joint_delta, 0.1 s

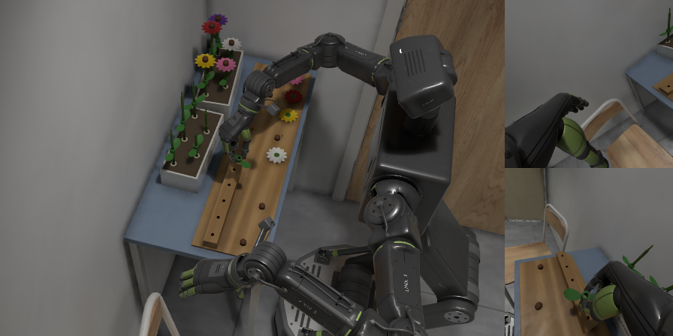R joints 64 41 -68 106 77 -58 22, 454 -41 908, -22 23 -95, 73 69 0, 5, tips 15 31 124, 16 59 126, 7 44 68, -10 41 60, -21 40 55. L joints 54 104 -38 116 93 -66 19, 382 448 1071, 0 0 -100, -100 0 0, 96, tips 15 12 123, 21 -106 124, 4 -106 125, -13 -107 122, -28 -104 102. Torso joints 396. Base. Camera 221 992 2254, 11 -60 -80, -97 -25 5

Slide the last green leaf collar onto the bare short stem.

R511526515509461489591495t501506499i501494499m500500500r500500500l500500500 B500500500
